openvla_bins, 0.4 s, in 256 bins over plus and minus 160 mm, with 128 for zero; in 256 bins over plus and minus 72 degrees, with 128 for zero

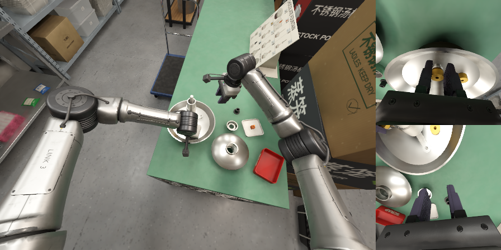R 152 -126 644, -19 45 87, -14 -89 42, 33. L 9 39 675, 6 26 96, -95 -27 13, 24. Base. Camera 716, 0 -43 -90

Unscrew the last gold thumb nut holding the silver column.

128 128 128 128 128 128 90 136 126 129 128 90 50 0 128 128 128
